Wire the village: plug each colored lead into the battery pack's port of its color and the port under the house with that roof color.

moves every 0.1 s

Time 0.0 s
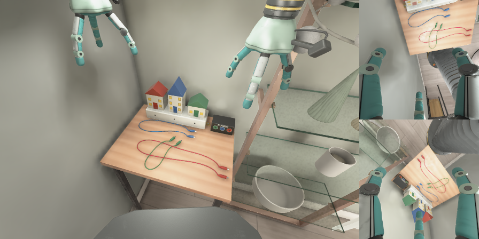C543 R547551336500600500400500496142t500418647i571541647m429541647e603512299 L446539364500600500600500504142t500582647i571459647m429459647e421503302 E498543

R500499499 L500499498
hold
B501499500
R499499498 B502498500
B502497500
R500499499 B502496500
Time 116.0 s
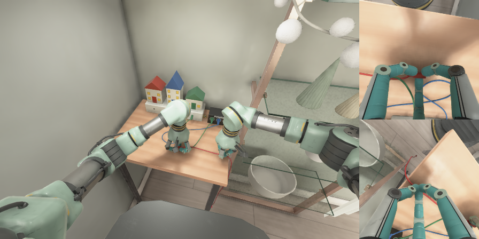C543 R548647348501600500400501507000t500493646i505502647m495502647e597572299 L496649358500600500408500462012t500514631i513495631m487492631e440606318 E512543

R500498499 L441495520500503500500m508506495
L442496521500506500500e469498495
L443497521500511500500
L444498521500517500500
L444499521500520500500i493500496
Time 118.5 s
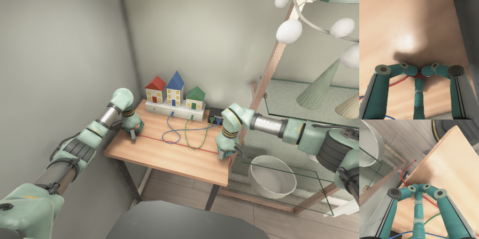C543 R549649348501600500400501507000t500492646i505502647m494502647e596574299 L441653382500600500403500525013t500515632i513495631m487492632e418602315 E512543

hold
hold
hold
hold
hold
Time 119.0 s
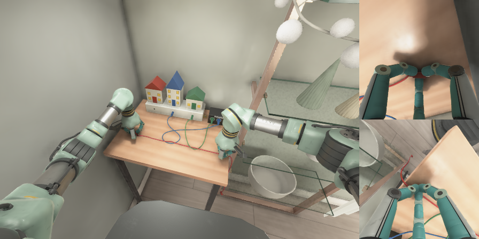C543 R549649348501600500400501507000t500492646i505502647m494502647e596574299 L441652382500600500403500525013t500515632i513495631m487492632e418602315 E512543

hold
hold
hold
hold
hold
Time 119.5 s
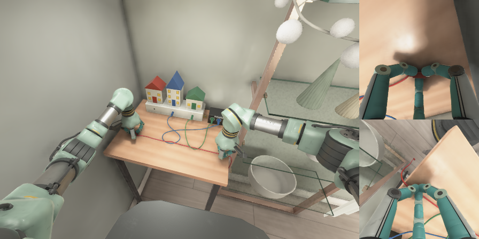C543 R549649348501600500400501507000t500492646i505502647m494502647e596574299 L441652382500600500403500525013t500515632i513495631m487492632e418602315 E512543

hold
hold
hold
hold
hold
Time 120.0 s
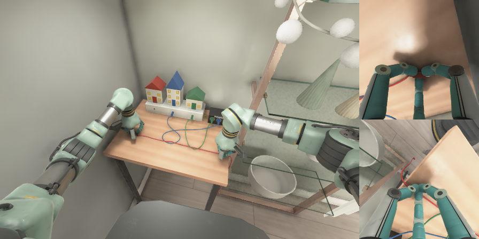C543 R549649348501600500400501507000t500492646i505502647m494502647e596574299 L441652382500600500403500525013t500515632i513495631m487492632e418602315 E512543

hold
hold
hold
hold
hold
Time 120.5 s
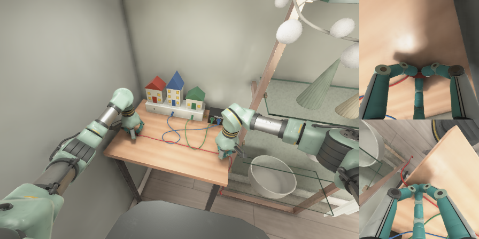C543 R549649348501600500400501507000t500492646i505502647m494502647e596574299 L441652382500600500403500525013t500515632i513495631m487492632e418602315 E512543

hold
hold
hold
hold
hold
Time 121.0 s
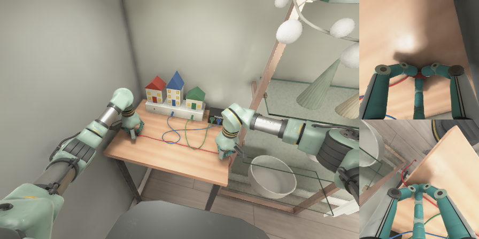C543 R549649348501600500400501507000t500492646i505502647m494502647e596574299 L441652382500600500403500525013t500515632i513495631m487492632e418602315 E512543

hold
hold
hold
hold
hold
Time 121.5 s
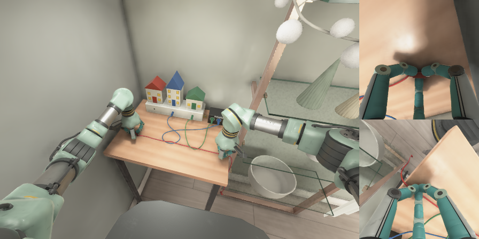C543 R549649348501600500400501507000t500492646i505502647m494502647e596574299 L441652382500600500403500525013t500515632i513495631m487492632e418602315 E512543

hold
hold
hold
hold
hold
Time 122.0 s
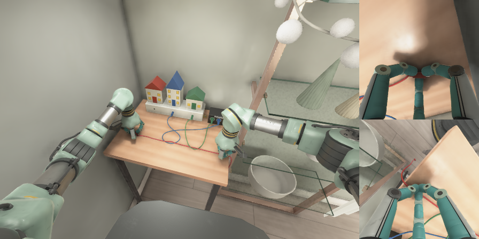C543 R549649348501600500400501507000t500492646i505502647m494502647e596574299 L441652382500600500403500525013t500515632i513495631m487492632e418602315 E512543

R501496499
R502491501
R503490505i480489486m520490486
R503493508 L501498498
R502500506
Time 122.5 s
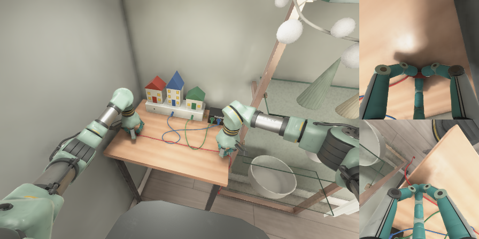C543 R549647350501600500400501507000t500493646i505502647m494502647e596572300 L441652382500600500403500525013t500514632i513495631m487492632e418602315 E512543

R501505503
R500507500
R500506499 Lt500498498i497500498m504503497
Lt500499499i499500499m501501499
R501502498 Lt500501500i501500500m499500500
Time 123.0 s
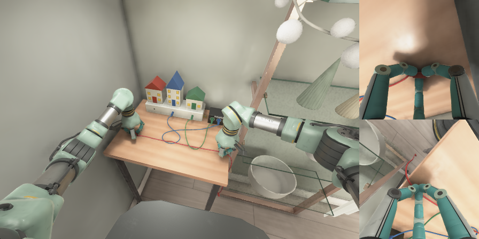C543 R549649351501600500400501507000t500493646i505502647m495502647e595573300 L441652382500600500403500525013t500515631i513494631m487492632e418602315 E512543

Lt500502500i502499500m498499500
Lt500503500i503498500m498499500
Lt500503500
hold
Li501499500
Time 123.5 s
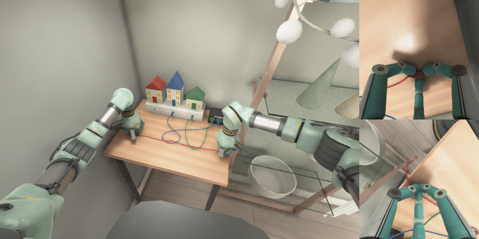C543 R550649351501600500400501507000t500493646i505502647m495502647e595574300 L441652382500600500403500525020t500518632i516493631m484491632e418602315 E512543

Lt500501501i501498501m499500500
L501497499
L501494499
L500489499
L501484498500501501500
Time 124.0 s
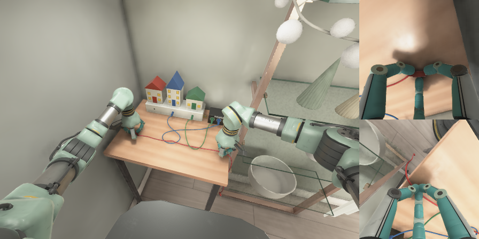C543 R550649351501600500400501507000t500493646i505502647m495502647e595574300 L441651382500600500403500526022t500519633i517491632m484491632e418602315 E512543

L504481495503507504500t500497499i497501499m503501499
L508480493506513509500t500498500i499500501m501500501
L510483492510520514500t500498499i497501499m503501499
L512487493514525519500t500501501i501500501m499500501
L512490492516527522500t500500501i500500501m500500501
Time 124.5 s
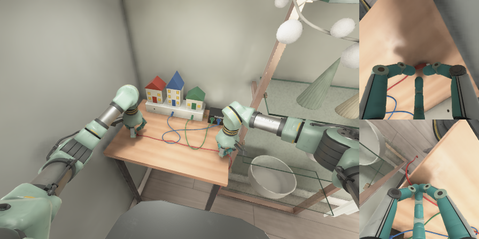C543 R550649351501600500400501507000t500493646i505502647m495502647e595574300 L443644380487598512412483544018t500517632i515491632m486491632e416602314 E512543

L513490490517526524500m499500501e502516490
L513490487513521523500
L513490486509515520500
L509492490504508513500
L505495494
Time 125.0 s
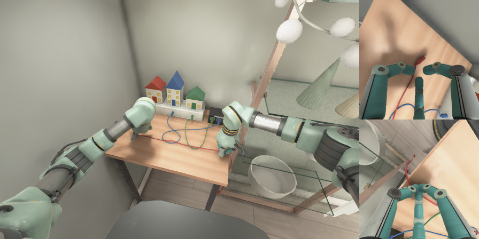C543 R549649351501600500400501507000t500493646i505502647m495502647e595573300 L448640377465586536438450561019t500517633i515491633m485491633e417607311 E512543

hold
hold
hold
hold
hold
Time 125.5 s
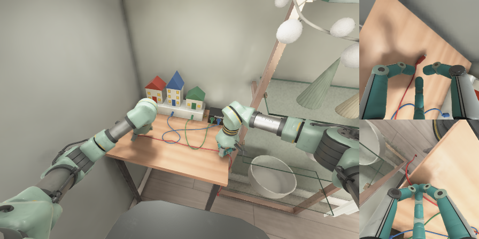C543 R550649351501600500400501507000t500493646i505502647m495502647e595573300 L448640376464586536439449561019t500517633i515491633m485491633e417607311 E512543

hold
hold
hold
L497502503501499500500
L493507507501497500500
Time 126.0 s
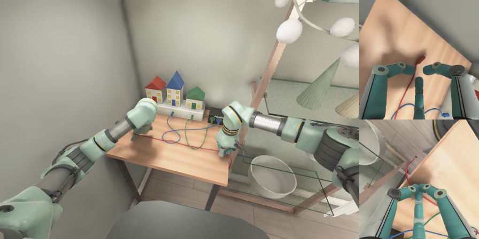C543 R550649351501600500400501507000t500493646i505502647m495502647e595573300 L448640377464586536439449561019t500517633i515491633m485491633e417607311 E512543

L489514511500495500500
L489519511500493500500
L492520509500494500500
L495518505
L498514502500498500500
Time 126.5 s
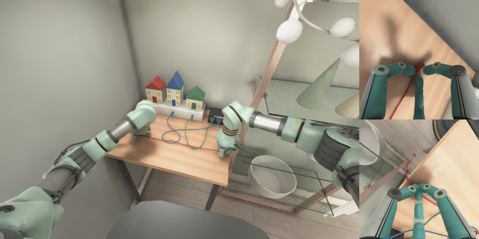C543 R550649351501600500400501507000t500493646i505502647m495502647e595573300 L444648381461586533434449556019t500517633i515491633m485491633e418608311 E512543

L499510500
L500508499
L500506498
hold
Li500499500
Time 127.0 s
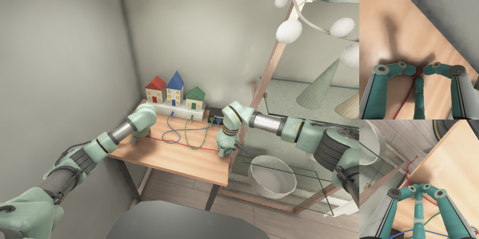C543 R549649352501600500400501507000t500493646i505502647m495502647e595574300 L443651382461586533434449555018t500517633i515493632m485492632e418609311 E512543

Lt500500499
Li496501500m504501500
hold
L500502499m504501500
Li496501500m504501500
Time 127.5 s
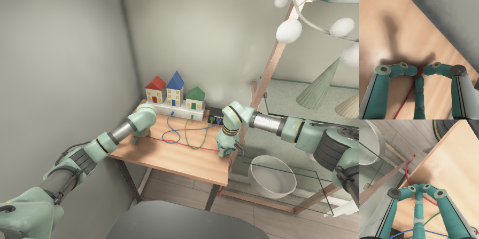C543 R549649352501600500400501507000t500493646i505502647m495502647e595574300 L443652382461586533434449555014t500517632i512494632m488494632e418609311 E512543

Li496501500m504501500
Li496501501m504501501
Lt500498500i498500499m502500499
Lt500497499i496501497m504501497
hold
